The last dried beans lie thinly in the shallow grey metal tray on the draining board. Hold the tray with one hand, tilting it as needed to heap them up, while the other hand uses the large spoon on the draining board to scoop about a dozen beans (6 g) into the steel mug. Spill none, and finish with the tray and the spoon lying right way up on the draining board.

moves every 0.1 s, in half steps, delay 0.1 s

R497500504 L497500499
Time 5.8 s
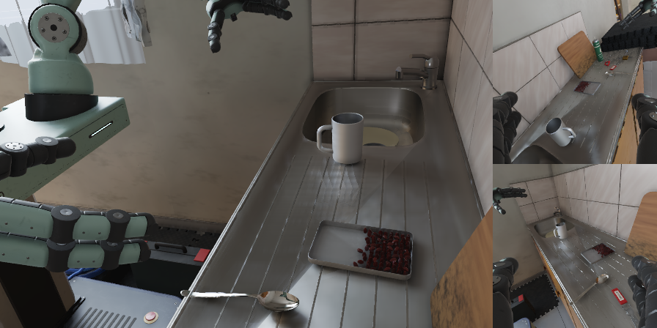C528 R449554340566535566563522425152t500408677i515590678m485590678e349464334 L492542492537532413409531472152t500592677i515409678m485409678e404450549

hold
hold
hold
hold
hold
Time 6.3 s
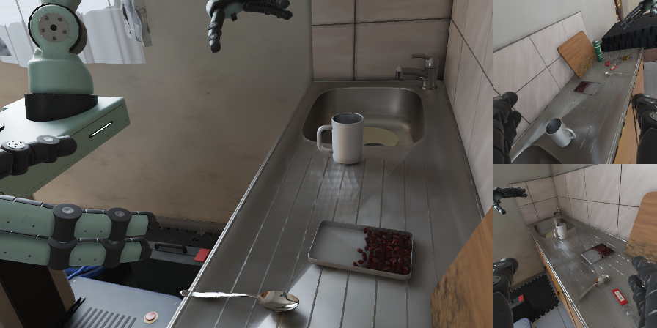C528 R449554341566535566563522425152t500408677i515590678m485590678e349464335 L492542492537532413409531473152t500592677i515409678m485409678e404450549

hold
hold
hold
R496502500
R496506500498500501500 L495504498502502499500
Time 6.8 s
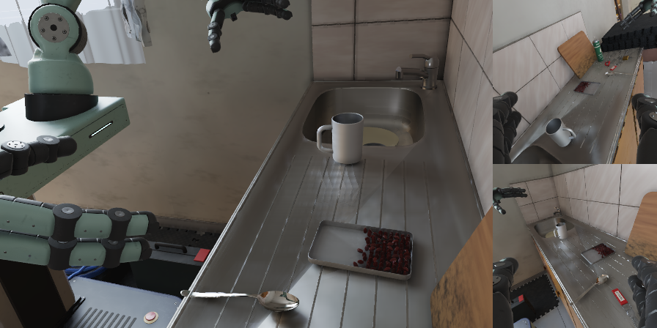C528 R449554341566535566563522425152t500408677i515590678m485590678e349464335 L492542492537532413409531473152t500592677i515409678m485409678e404450549

R492512502498500505500t500502500i500499500m500499500 L495506494504504498500t500498500i500502500m500502500
R488520503497502508500t500505500i500495500m500495500 L495510485507506496500t500495500i500505500m500505500
R486526503495502513500t500508500i500492500m500492500 L495514476508510494500t500492500i500508500m500508500
R482536500493504517500t500510500i500490500m500490500 L493518463514514491500t500490500i500510500m500510500
R479544499491506522500t500506501i500499500m500499500 L492520455518516491500t500489500i500511500m500511500
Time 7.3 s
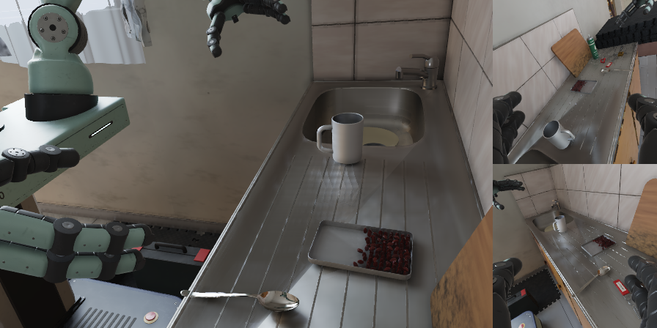C528 R448558341564542564560524424146t500415677i515583679m485583679e349463335 L491545487533536413409535480146t500585677i515416678m485416678e405451548

R478548500488506526500t500510503i500493502m500493502 L491522449520518490500t500491500i500511500m500511500
R476550496486508527500t500498499i500499499m500499499 L491524444522520489500t500493500i500511500m500511500
R479548493485510525500t500500498i500497499m500497499 L492526442521520488500t500495500i500511500m500511500
R480548490485510525500t500499498i500499499m500499499 L491526440521520488500t500495500i500511500m500511500
R481544483484512521500t500505501i500496501m500496501 L489526441523520489500t500493500i500511500m500511500
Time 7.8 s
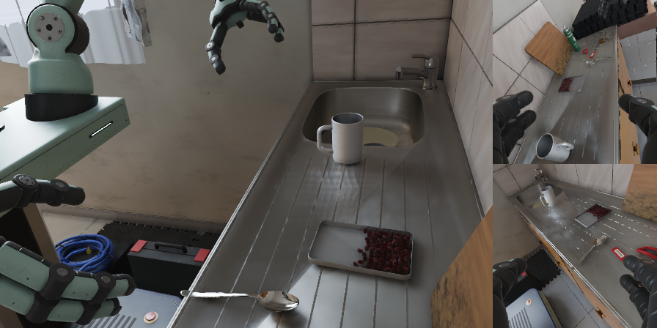C528 R442573339556564553547528416135t500420677i515578678m485578678e351460340 L489552471521550416412547506114t500572677i515435678m485435678e410451543

R484540481483514520500t500517503i500487502m500487502 L491524440523520489500t500492500i500511500m500511500
R486536476482518518500t500499500i500501500m500501500 L491524440522520489500t500492500i500511500m500511500
R490534474480520514500t500505500i500496500m500496500 L489526441522520489500t500491500i500511500m500511500
R495528471480520510500t500492497i500506498m500506498 L489526441522522487500t500491499i500512495m500512495
R500524469480520505500t500496499i500503499m500503499 L488526439522522487500t500491499i500512490m500512490
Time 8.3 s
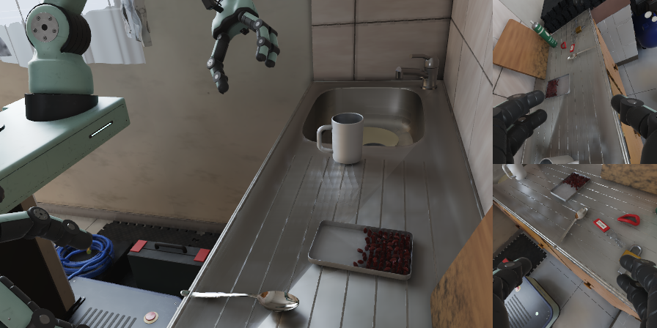C528 R440582333553577535531521407123t500427678i515573679m485573679e352458343 L488558456512563424419551530089t500561677i515450678m485450678e414451538

R505520464481522502500 L490526438521520488500t500491500i500511486m500511486
R510516466481524498500 L490526438521520488500t500491500i500510486m500510486
R514510469481522494500t500499500 L491524440522520489500t500490495i500510491m500510491
R513508472485520492500 L488524444522518489500t500489490i500510496m500510496
R508504480489516492500 L491518458515514490500t500489485i500510499m500510499
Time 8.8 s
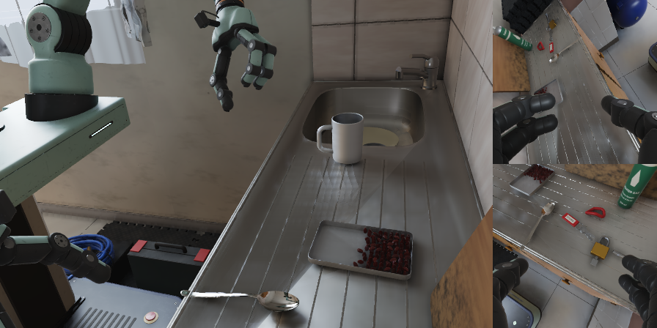C528 R444586322559580509510504401131t500422677i515576678m485576678e350457343 L486566439505578437434550557052t500544672i515469661m485469661e421452524

R505502491494512492500 L493512472510508493500t500490486i500506499m500506499
R501502497495508494500e516528470 L497508484507506496500t500490491i500505499m500505499
R502502499495506494500 L495508485505506497500t500492497i500503500m500503500
R505504497496506493500 L493508481505506497500t500493499
R505504497496506493500 L494508483505506496500t500495500
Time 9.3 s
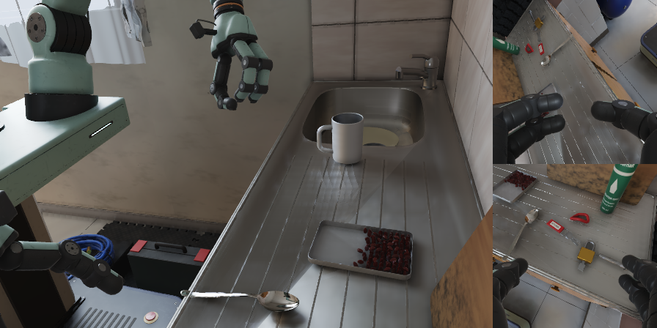C528 R447585319563577500503498400131t500422677i515576678m485576678e345460339 L485569433504582443441548565030t500530659i515477660m485477660e423452517

R504504498496506493500e526528472 L494508483506506495500t500494500
R504498500496506493500 L494510478509506496500t500498499i500501499m500501499
R509494496495508489500e545516492 L493512472511508495500t500499500i500500499m500500499
R514492491494508487500e548516494 L494514470511510495500i500501500m500501500
R513492489495510489500e550516493 L494514470510510493500t500498500i500502500m500502500
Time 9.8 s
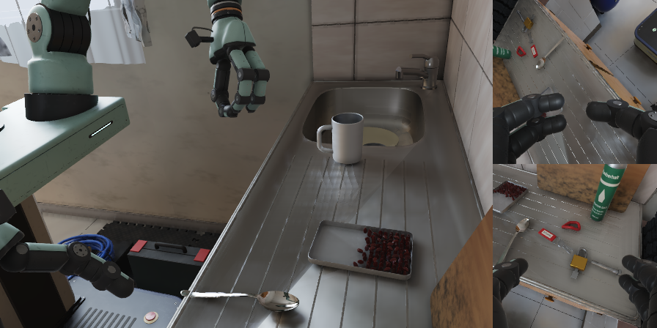C528 R449583317568573494496495400131t500422677i515576678m485576678e347459340 L484571427503586449447545572025t500526658i515478659m485478659e424452510

R516486488493512486500e551514495 L491518458514514491500t500499500i500500501m500500501
R518482487493512481500e553516494 L489522445519518489500t500499500
R515484486494510483500 L489526436522520489500
R512484488495508485500 L488526435523520489500i500499500m500499500
R508488494497506488500 L487528437522522487500
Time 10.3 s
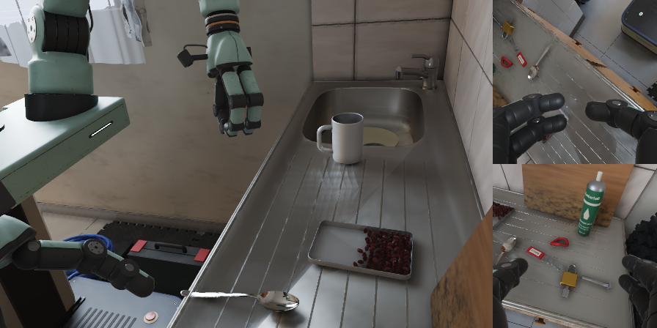C528 R455578313577561483486491401131t500422677i515576678m485576678e352458342 L482578412503593464464535586024t500525658i515478660m485478660e423455487

R503492496498504492500 L487526437522522487500
L488526439521520488500
R497500499 L487526437521520488500e503562387
L488528439522520487500
L485528438522520487500
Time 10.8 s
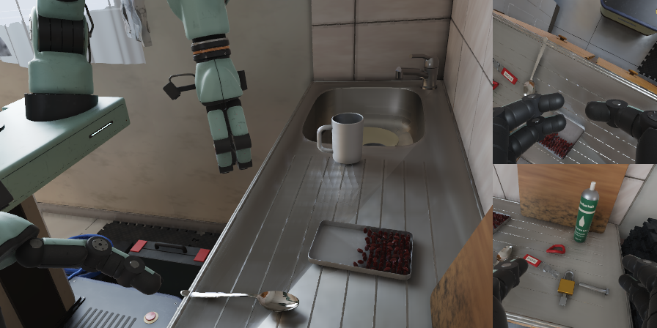C528 R456577313579559481484491402131t500422677i515576678m485576678e353458342 L480585396508598482485519597024t500525658i515478660m485478660e417462462

L486528440521520488500
L488528439518520487500
L490530443516520488500
L489532445514520491500
L489534450510518493500
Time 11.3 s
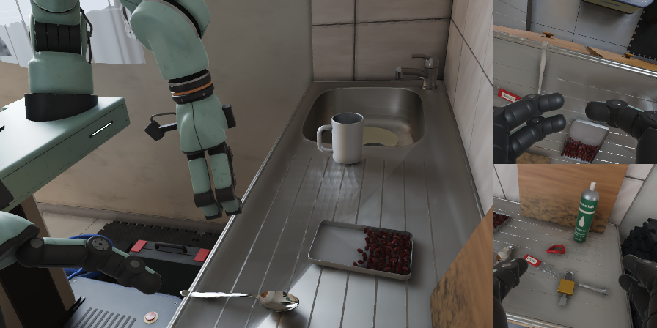C528 R456577313579559481483491402131t500422677i515576678m485576678e353458342 L479591382515599495503504600024t500525658i515478660m485478660e412472446

L490536452506516495500
L492538455503516496500
L492538457499516498500
L492536461499514498500
L492532466500514500500
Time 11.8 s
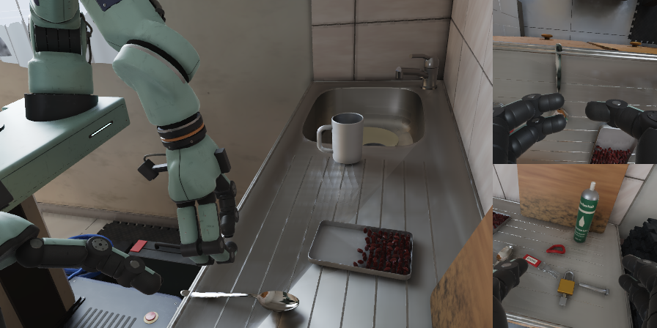C528 R456577313579559481483491402131t500422677i515576678m485576678e353458342 L477602368517598497519499598024t500525658i515478660m485478660e413487434

L490526471498512501500
L494522478497508499500
L496514487499506498500
L495510494
hold
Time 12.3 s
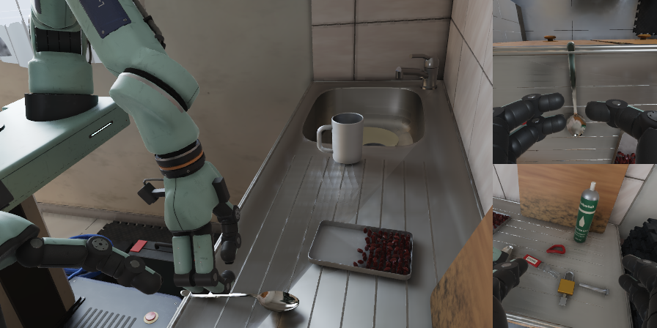C528 R456577313579559481483491402131t500422677i515576678m485576678e353458342 L476607362517599496526499596024t500525658i515478660m485478660e414494431

L496502502
hold
hold
hold
hold
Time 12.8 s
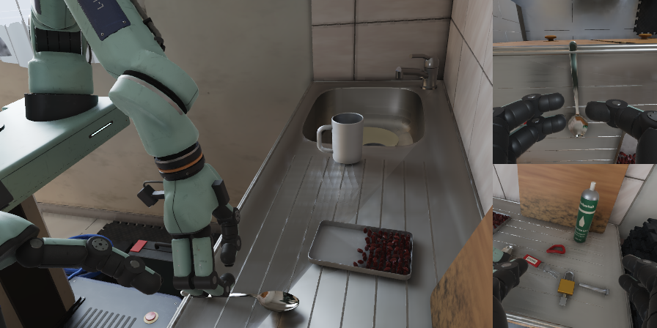C528 R456577313579559481484491402131t500422677i515576678m485576678e353458342 L476607362517599496526499596024t500525658i515478660m485478660e414494431

R496502500 L495500504
R494502501
L495502504
hold
hold
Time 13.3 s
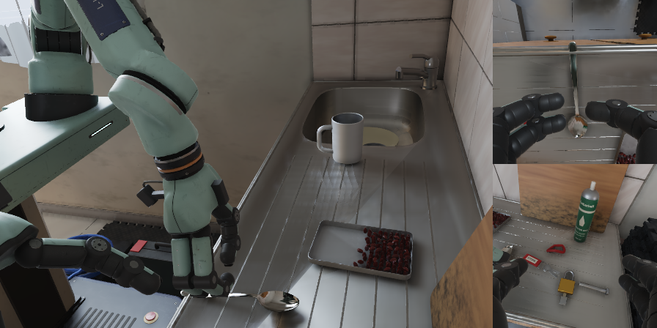C528 R456577313579559481484491402131t500422677i515576678m485576678e353458342 L476607362517599496526499596024t500525658i515478660m485478660e414494431

hold
L497504504
L497510504
L495520504
L495528504
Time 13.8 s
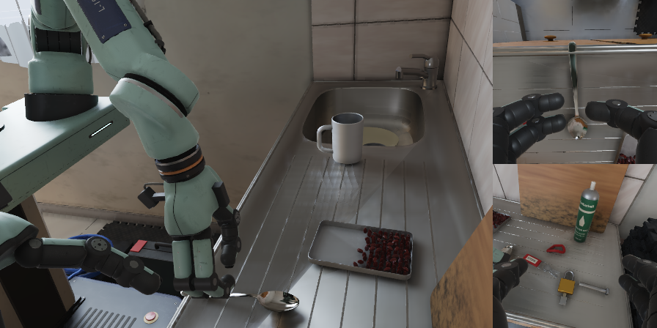C528 R456577313579559481484491402131t500422677i515576678m485576678e353458342 L476608362517599496526500596024t500525658i515478660m485478660e414494431

L495534504
L497534504
L497532504
L497530504
L495524504
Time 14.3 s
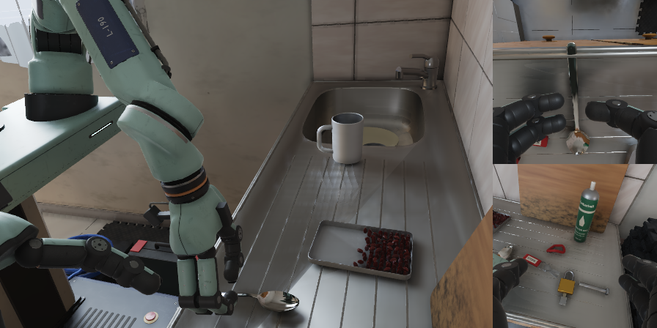C528 R456577313579559481484491402131t500422677i515576678m485576678e353458342 L476617362517599496526499596024t500525658i515478660m485478660e415499429

L497516504
hold
hold
hold
Lt500496500i500504500m500504500
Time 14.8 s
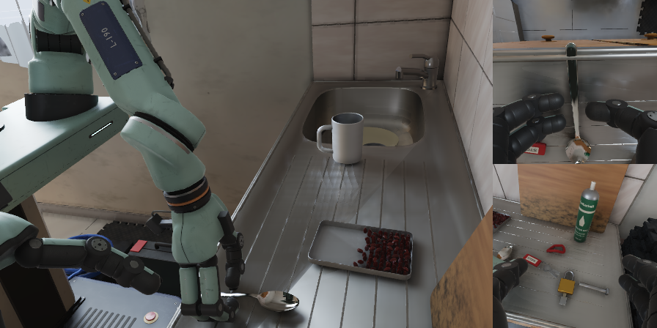C528 R456577313579559481484491402131t500422677i515576678m485576678e353458342 L476619362517599496526500596024t500525658i515478660m485478660e416501428

Lt500495500i500505500m500505500
Lt500495500i500505500m500505500
Lt500496500i500505500m500505500
Lt500497500i500505500m500505500
Lt500497500i500505500m500505500
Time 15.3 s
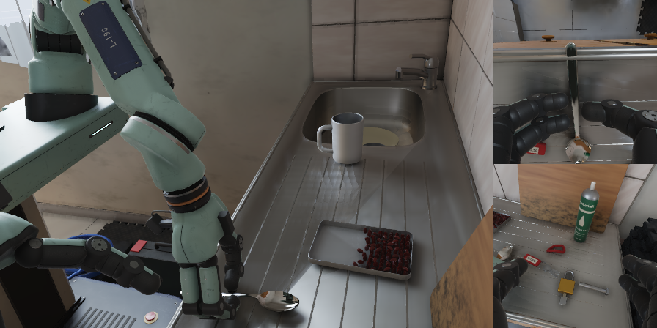C528 R456577313579559481484491402131t500422677i515576678m485576678e353458342 L476619362517599496526500596011t500518658i515484660m485484660e416501428

Lt500497500i500505500m500505500
Lt500496500i500505500m500505500
Lt500496500i500505500m500505500
Lt500501500i500501500m500501500
Lt500499499i500501499m500501499
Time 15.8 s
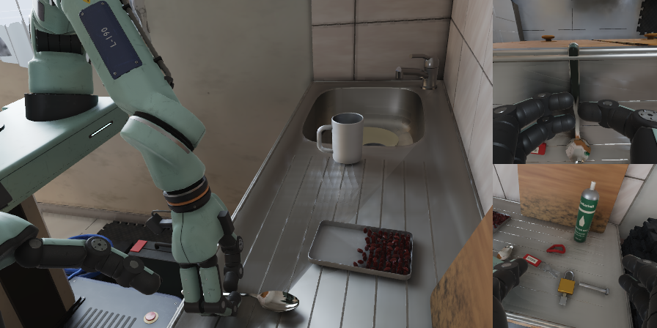C528 R456577313579559481484491402131t500422677i515576678m485576678e353458342 L476619362517599496526500596003t500515659i515489661m485490661e416501428

Lt500498498i500502498m500501498
hold
Lt500496498i500503498m500502499
Lt500497499i500503499
hold
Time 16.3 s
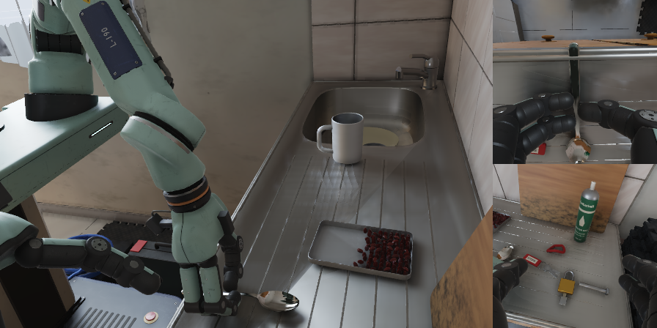C528 R456577313579559481484491402131t500422677i515576678m485576678e353458342 L476619362517599496526500596002t500515658i515490660m485490659e416501428

hold
hold
hold
hold
L495498504
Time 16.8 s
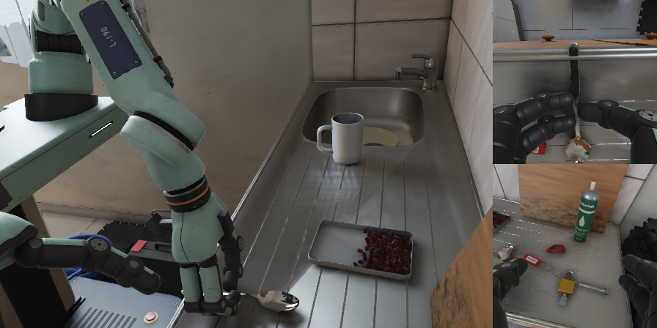C528 R456577313579559481484491402131t500422677i515576678m485576678e353458342 L476619362517599496526500596002t500515658i515490660m485490660e416501428

L495494504
L497486504
L497478504t500498499i500502499m500502499
L496468502
L496464502
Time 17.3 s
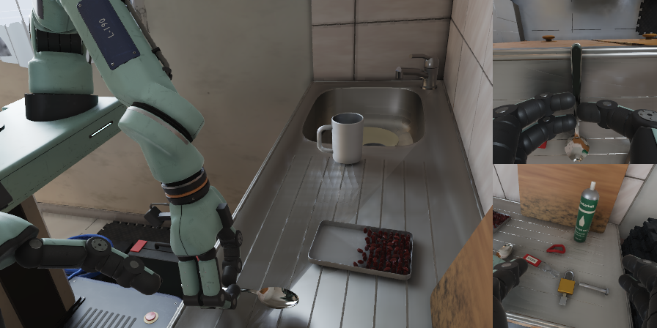C528 R456577313579559481484491402131t500422677i515576678m485576678e353458342 L476615362517599496526500596000t500513658i515491659m485491659e415498430

L496468502
L497476504
Lm500503499
L497498504
hold
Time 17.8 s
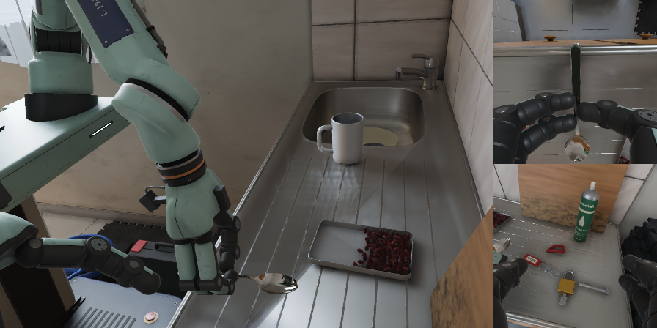C528 R456577313579559481484491402131t500422677i515576678m485576678e353458342 L476609362517599496526500596000t500513658i515491659m485492659e415495431

hold
L497496508498498501500
L499490512496496502500
L505482520497492504500e532528507
L510474526496488506500
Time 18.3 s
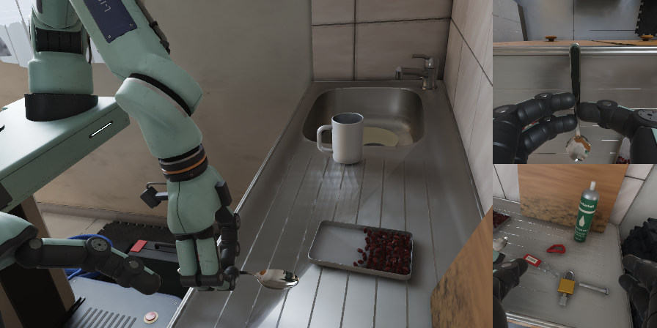C528 R456577313579559481484491402131t500422677i515576678m485576678e353458342 L477607364515599495523502597000t500514658i515491659m485492660e415492432

L514466533494482510500
L518456542490478512500
L523452551490474512500
L524448553489472514500
L524450555489472514500
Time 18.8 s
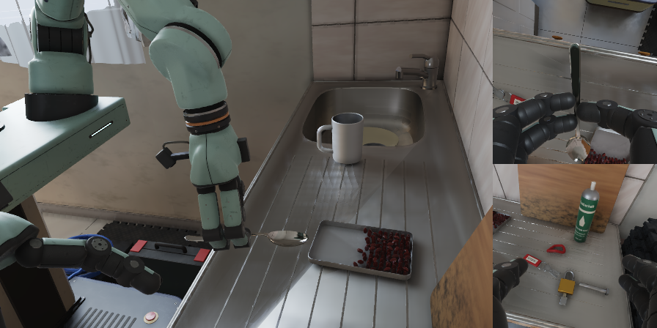C528 R456577313579559482484491402131t500422677i515576678m485576678e353458342 L482596374507599489502511599000t500513658i515491659m485492660e421482444

L527456556488472512500
R497502504 L525464557486470509500
R503504510t500498500i500502500m500502500 L526470558487470506500
R510506520499500498500 L528476558487470506500
R519510531498500496500i500502500m500502500 L529482559487470504500
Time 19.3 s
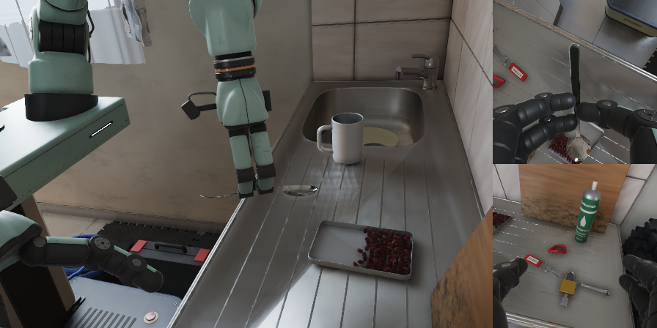C528 R457578315579558481483491402134t500420677i515577678m485577678e355459342 L490586389503597478474522594000t500513658i515491659m485492660e426471460

R529514546499498494500 L529488559486470503500
R535516559498498492500 L528488558485470501500
R541518567498498492500e586540494 L528488558485468501500t500498500i500501501m500503498e536512533
R549522574497498490500e594544496 L526488558486468503500e535514532
R552524579497498490500e599548503 L526488558486470503500e536516533
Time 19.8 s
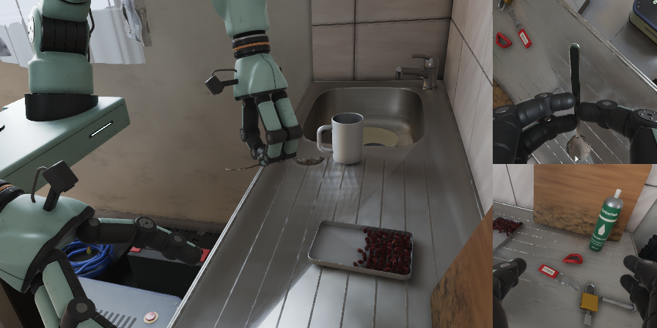C528 R467581328583553482485491402136t500420677i515578678m485578678e364461343 L498583402508594467451533581000t500513658i515492660m485492660e428465472

R552524579497498490500e600550509 L528488558483470502500e538516537
R553520581497496490500 L529488559483470502500
R552522579497496488500 L526488558486468503500
R552522579497498488500 L526488558486468503500
R552524579497498490500e593560526 L525488557485470501500
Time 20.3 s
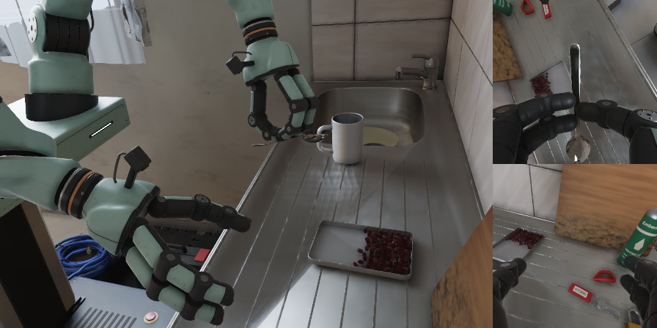C528 R483587351588544483486490401136t500420677i515578678m485578678e389472348 L507579418518588457428542555000t500513659i515492660m485492660e430460490

R553524577497498490500 L524488555485472501500
R551524573500498491500 L521490548487474502500
R549526569499498494500 L518492538489480501500
R548530566499498494500 L512494530492484502500
R545534560e564564531 L509496522494488501500
